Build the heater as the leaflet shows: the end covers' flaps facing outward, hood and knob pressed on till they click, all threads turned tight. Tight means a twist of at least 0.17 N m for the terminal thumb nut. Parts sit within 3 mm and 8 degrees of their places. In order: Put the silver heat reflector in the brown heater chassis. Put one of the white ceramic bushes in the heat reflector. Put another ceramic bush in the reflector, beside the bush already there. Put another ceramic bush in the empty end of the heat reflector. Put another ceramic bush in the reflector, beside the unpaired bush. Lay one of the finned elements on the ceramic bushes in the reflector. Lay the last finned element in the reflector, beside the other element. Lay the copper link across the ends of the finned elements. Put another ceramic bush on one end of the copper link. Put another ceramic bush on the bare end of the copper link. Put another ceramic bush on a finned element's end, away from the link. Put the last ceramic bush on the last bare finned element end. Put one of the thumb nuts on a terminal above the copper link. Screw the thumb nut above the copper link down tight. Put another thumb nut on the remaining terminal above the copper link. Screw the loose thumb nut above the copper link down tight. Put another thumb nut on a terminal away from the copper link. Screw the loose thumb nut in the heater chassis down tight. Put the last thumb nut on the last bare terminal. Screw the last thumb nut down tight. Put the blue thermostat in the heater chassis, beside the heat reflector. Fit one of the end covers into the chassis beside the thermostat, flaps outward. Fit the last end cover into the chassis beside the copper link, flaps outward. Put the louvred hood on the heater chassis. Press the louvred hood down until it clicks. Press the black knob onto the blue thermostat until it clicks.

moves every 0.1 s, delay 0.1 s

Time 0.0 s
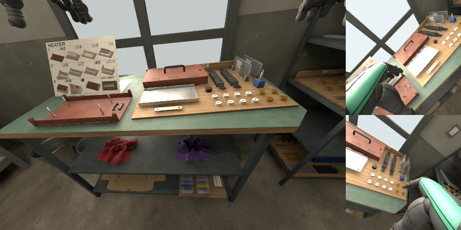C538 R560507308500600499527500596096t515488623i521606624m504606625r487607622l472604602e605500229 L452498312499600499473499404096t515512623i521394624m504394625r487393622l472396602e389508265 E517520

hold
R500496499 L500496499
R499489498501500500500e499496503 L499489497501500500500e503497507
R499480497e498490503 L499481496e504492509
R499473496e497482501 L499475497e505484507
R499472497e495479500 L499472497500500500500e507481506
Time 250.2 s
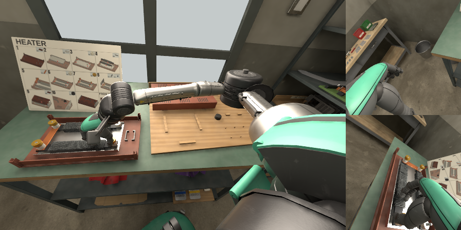C544 R448598303500600500401500514035t518520625i524570625m506570625r490540566l479539559e555547324 L371571226501600499592499460096t515512623i521394624m504394625r487393622l472396602e410529132 E465537

R497499520t498503500
R509500520t495502500
R517500513t495499500
R521501503t494496501
R520501492t496493501
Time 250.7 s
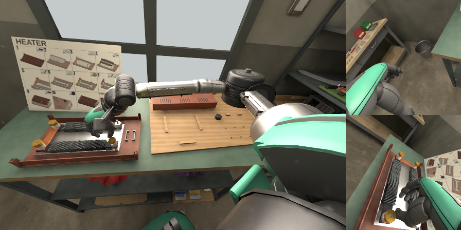C544 R449597311500600500401500514025t516530623i524570625m506570625r490540566l479539559e556546324 L371571226501600499592499460096t515512623i521394624m504394625r487393622l472396602e411529132 E465537

R515501484t499491502
R508500485t501493501
Rt503496501
R501500498t502500500
Rt502502500
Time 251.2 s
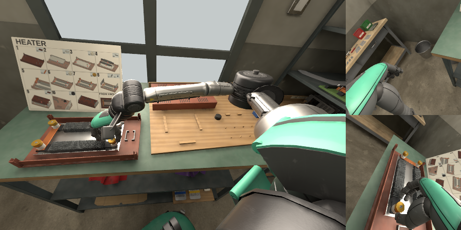C544 R454597307500600500401500514034t513521625i524570625m506570625r490540566l479539559e561546323 L371571226501600499592499460096t515512623i521394624m504394625r487393622l472396602e410529132 E465537

hold
R502499499
R504499499t501503500i500499500m501499500
R504499499t500508500i500493500m501493500
R502500500t500512500i500488500m500488500
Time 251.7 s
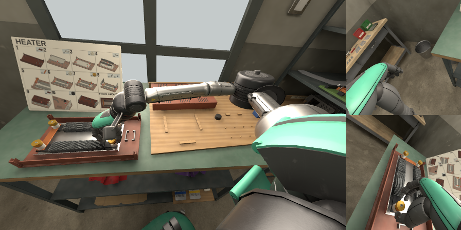C544 R455597306500600500401500514032t515523625i524570625m506570625r490540566l479539559e562546323 L371571226501600499592499460096t515512623i521394624m504394625r487393622l472396602e410529132 E465537

R500501500t500508498i499497499m500497499r500500499
Rt502518494i499494498m499494497r500500497l500500498
R500502500t503528488i498491496m499490494
Rt504532486i498487495m499487494r500500497l501500497
Rt503531486i498486495m500487494r500500497
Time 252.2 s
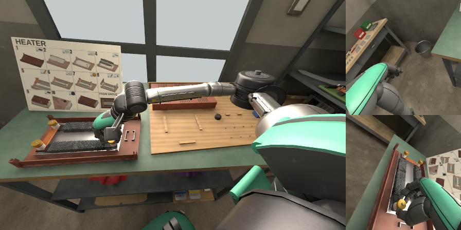C544 R456598306500600500401500514016t515532624i524563625m506563624r490540564l479539558e563546323 L371571226501600499592499460096t515512623i521394624m504394625r487393622l472396602e410529132 E465537

Rt503531486i498485495m500485494r500500497l501501497
Rr500500497
R499500500500505500500t502531486r500500497l500500498
R499500500500513500500l500500498
R498500500500518500500r500501497l500500498
